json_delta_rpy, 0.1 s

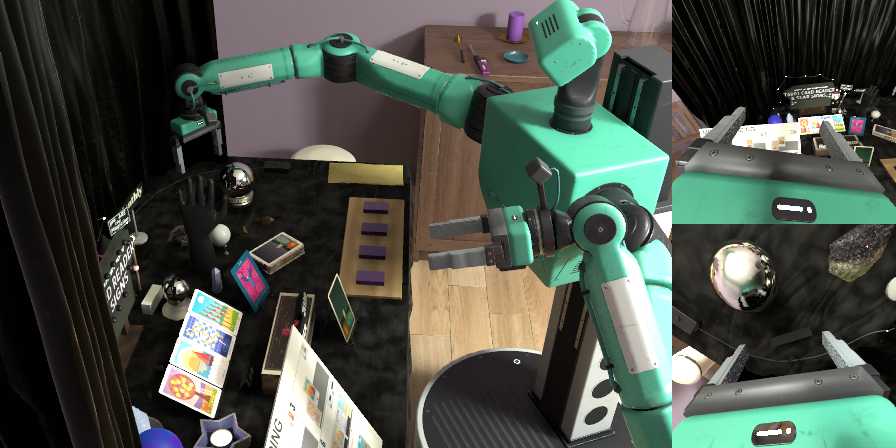R 678 -608 855, -2 4 -100, 87 48 0, 109. L 492 337 1215, 90 -38 -22, -43 -86 -28, 110. Base. Camera 900 1093 1857, -26 -77 -58, -95 32 0

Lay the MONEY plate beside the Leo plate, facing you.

{"right": {"position": {"x": 5.5, "y": -4.9, "z": -10.3}, "rotation": {"roll": -0.2, "pitch": 0.4, "yaw": 1.8}}}
